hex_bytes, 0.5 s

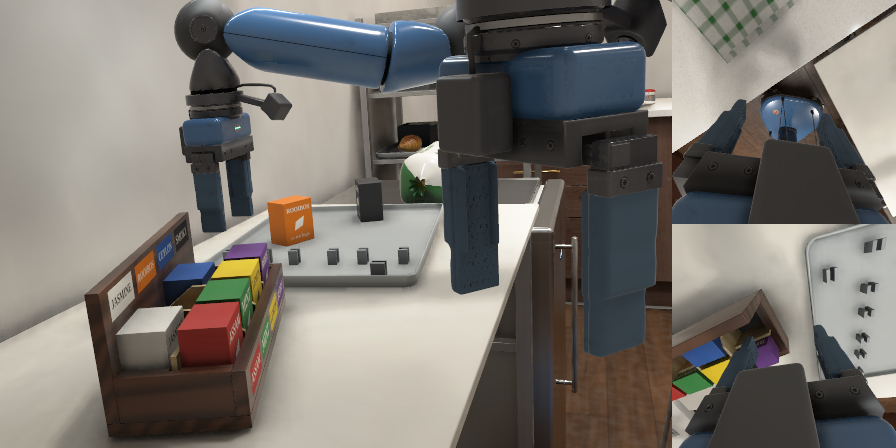R -150 170 829, 0 100 0, 27 0 96, 75. L 94 122 332, 0 100 0, -42 0 91, 94. Base. Camera 287, -2 23 97, 100 8 0

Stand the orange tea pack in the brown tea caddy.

882DB07CA7FE7EEAA7351800800800800800800000800800800
